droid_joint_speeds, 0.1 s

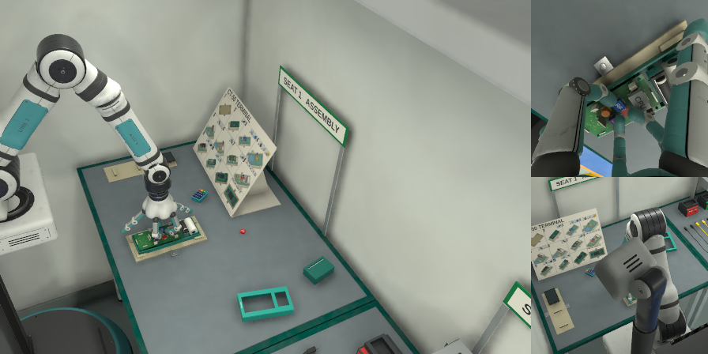R joints 7 31 127 -3 23 84, 462 -50 35, 0 -2 -100, 3 -100 2, 25, tips 0 -20 133, 111 -36 131, 12 17 133, -12 16 132, -113 -36 129. Torso joints 697. Base. Camera 182 -1125 1182, 40 66 -64, 88 -46 7

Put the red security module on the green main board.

[0.03, -0.09, -0.15, 0.02, 0.25, 0.12, 0.84, 0.000, 0.000, 0.000, 0.000, 0.000, 0.000, 0.000, 0.000, 0.000, 0.000, 0.000, 0.000, 0.000, 0.000, 0.000, 0.000, 0.000, 0.000, 0.00]
